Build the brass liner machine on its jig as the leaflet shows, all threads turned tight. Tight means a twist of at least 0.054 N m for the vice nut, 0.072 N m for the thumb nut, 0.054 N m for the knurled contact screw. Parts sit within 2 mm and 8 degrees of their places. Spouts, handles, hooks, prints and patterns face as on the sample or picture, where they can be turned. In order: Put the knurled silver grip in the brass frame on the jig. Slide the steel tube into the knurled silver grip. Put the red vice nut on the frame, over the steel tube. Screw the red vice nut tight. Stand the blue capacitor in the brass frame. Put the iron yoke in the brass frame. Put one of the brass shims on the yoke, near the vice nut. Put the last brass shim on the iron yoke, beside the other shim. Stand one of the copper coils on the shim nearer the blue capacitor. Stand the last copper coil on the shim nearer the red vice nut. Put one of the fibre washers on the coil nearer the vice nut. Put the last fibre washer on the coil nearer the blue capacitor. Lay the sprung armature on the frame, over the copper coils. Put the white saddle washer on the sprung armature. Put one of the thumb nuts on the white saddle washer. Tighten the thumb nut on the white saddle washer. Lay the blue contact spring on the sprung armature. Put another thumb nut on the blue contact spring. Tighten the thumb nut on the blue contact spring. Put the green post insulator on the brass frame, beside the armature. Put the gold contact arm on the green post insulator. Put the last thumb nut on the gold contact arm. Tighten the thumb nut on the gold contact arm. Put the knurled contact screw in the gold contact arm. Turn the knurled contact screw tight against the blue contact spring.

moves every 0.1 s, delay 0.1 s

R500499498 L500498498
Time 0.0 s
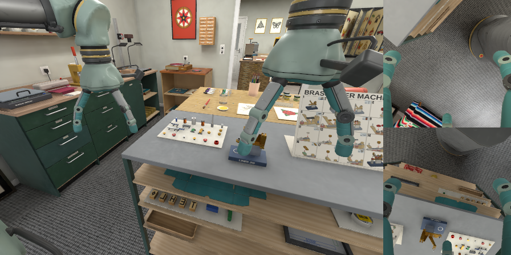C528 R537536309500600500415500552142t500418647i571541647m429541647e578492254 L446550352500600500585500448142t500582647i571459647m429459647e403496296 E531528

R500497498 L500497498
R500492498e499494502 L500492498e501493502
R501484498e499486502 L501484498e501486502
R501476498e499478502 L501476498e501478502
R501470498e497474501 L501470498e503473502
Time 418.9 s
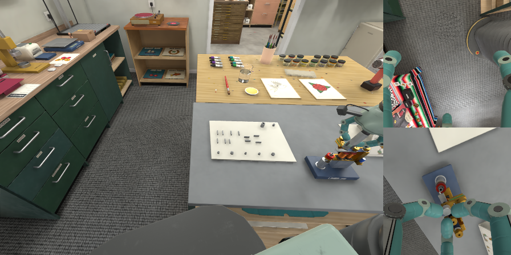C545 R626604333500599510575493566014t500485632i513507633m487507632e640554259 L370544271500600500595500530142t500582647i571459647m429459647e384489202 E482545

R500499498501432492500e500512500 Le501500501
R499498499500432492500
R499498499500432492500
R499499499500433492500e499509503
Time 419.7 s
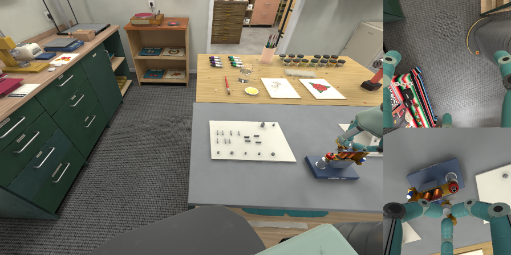C545 R627604333501599512430492571014t500485632i513507633m487507632e640560258 L370544271500600500595500530142t500582647i571459647m429459647e384489202 E482545

R500499498499432492500
R500499499499432492500e498512506
R500499499500432492500
R500498499500433493500
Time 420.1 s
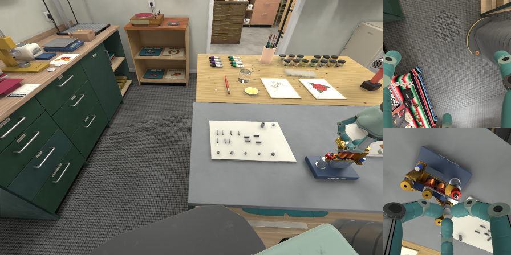C545 R627604333501599511400501498014t500485632i513507633m487507632e640564259 L370544271500600500595500530142t500582647i571459647m429459647e384489202 E482545

R500499499500433493500e498511504
R499498499500433492500
R499498499500433492500
R499498499500433492500e498511504
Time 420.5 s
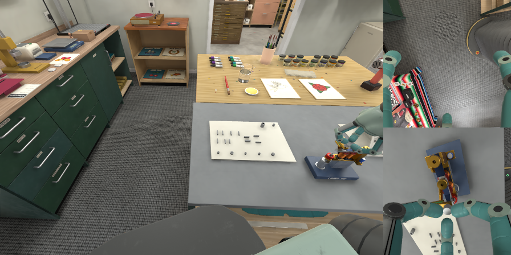C545 R627604333500599511432509427014t500485632i513507633m487507632e639568261 L370544271500600500595500530142t500582647i571459647m429459647e384489202 E482545

R500499499500433492500
R500499499500432493500e497514505
R500499499500432492500
R500498499500433492500
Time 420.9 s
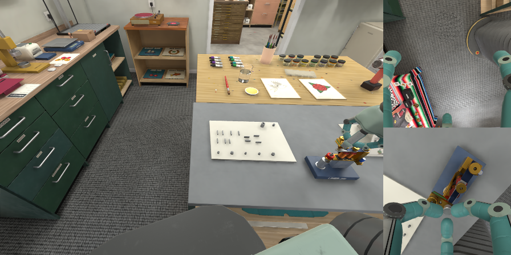C545 R627604333500599511517511402014t500485632i513507633m487507632e638573262 L370544271500600500595500530142t500582647i571459647m429459647e384489202 E482545

R499500499500445494500
R499502499500466496500
hold
R500501498
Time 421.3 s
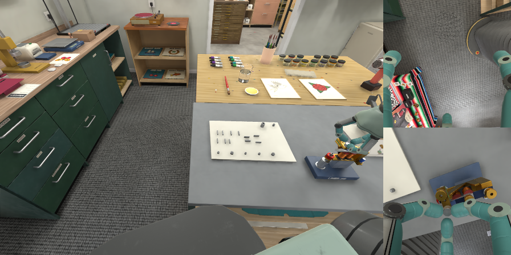C545 R627605333500599511562509422014t500485632i513507633m487507632e638574263 L370544271500600500595500530142t500582647i571459647m429459647e384489202 E482545

hold
hold
hold
Rt500504501i496498500m503498501
Rm504498501
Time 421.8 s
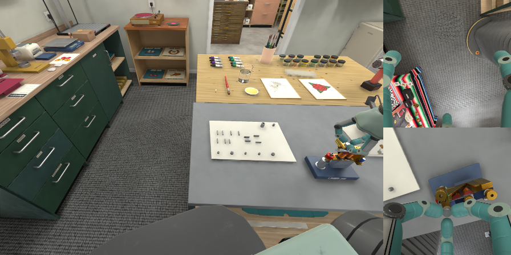C545 R627605333501599512562509422014t500485632i513507633m487507632e638575263 L370544271500600500595500530142t500582647i571459647m429459647e384489202 E482545

Rt500505500i495498500m504498500
Rt500505500i495497500m505497500
Rt500501499i498499498m503499498
Rt500503497i495497496m505497496
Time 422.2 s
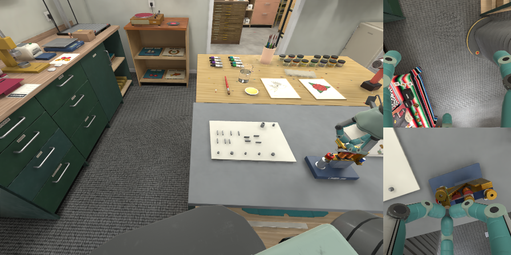C545 R627605333501599512562509422008t500489634i510506634m490506634e638575263 L370544271500600500595500530142t500582647i571459647m429459647e384489202 E482545

R500500499500504501500t500504496i494497495m505497495
R500499499500522503500t500504497i495497496
R500499499500544505500e502492498
R500499499500560507500
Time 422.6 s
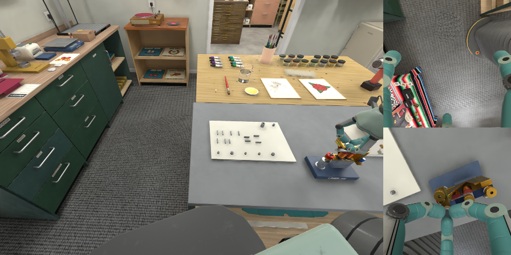C545 R627605333500599511551510415008t500488633i510506633m490506633e638574262 L370544271500600500595500530142t500582647i571459647m429459647e384489202 E482545

R500499498500566507500
R500499498500567508500e503486496
R500499498500568507500
R500499498501568508500e502490496
